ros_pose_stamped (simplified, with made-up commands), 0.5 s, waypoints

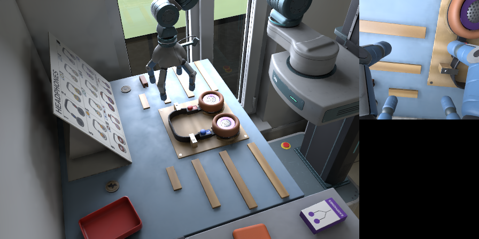R 500 -147 78, -1 0 -100, 63 78 0, 125, tips 0 -71 158, 73 0 158, 0 73 158, -71 0 158. Camera 716 716 768, -19 -69 -70, -95 31 -5
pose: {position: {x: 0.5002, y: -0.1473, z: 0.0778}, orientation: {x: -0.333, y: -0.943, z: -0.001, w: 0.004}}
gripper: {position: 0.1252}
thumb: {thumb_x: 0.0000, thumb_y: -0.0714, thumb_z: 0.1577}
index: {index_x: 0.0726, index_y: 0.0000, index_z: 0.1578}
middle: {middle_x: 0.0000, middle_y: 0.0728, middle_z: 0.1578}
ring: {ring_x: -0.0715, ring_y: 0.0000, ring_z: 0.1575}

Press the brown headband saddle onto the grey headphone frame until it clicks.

pose: {position: {x: 0.5445, y: -0.2558, z: 0.0784}, orientation: {x: -0.360, y: -0.933, z: 0.000, w: 0.001}}
gripper: {position: 0.0855}
thumb: {thumb_x: 0.0000, thumb_y: -0.0494, thumb_z: 0.1578}
index: {index_x: 0.0521, index_y: 0.0000, index_z: 0.1578}
middle: {middle_x: 0.0000, middle_y: 0.0523, middle_z: 0.1578}
ring: {ring_x: -0.0490, ring_y: 0.0000, ring_z: 0.1576}
